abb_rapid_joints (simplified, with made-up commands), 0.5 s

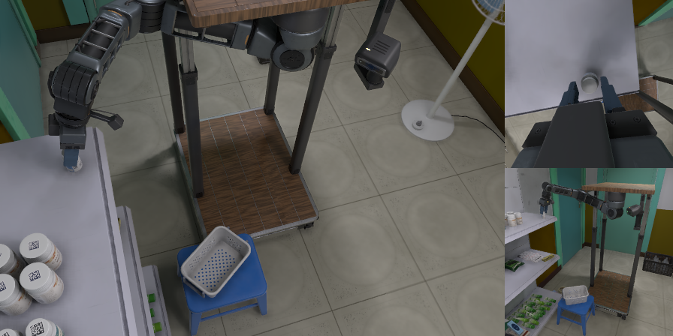R joints 112 103 -78 87 85 -96 67, 491 -617 1201, -2 -30 -95, -100 5 1, 44. Torso joints 352. Camera 1158 -447 2057, -50 22 -84, 31 95 6
MoveAbsJ [112.4,102.8,-78.0,86.5,85.5,-96.3,66.8], v10, fine, tool0;
g_MoveTo 43.9;
Set_torso [352.2];

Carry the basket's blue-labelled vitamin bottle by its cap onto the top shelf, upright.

MoveAbsJ [112.6,105.1,-75.1,86.9,87.7,-99.4,67.4], v80, fine, tool0;
g_MoveTo 79.9;
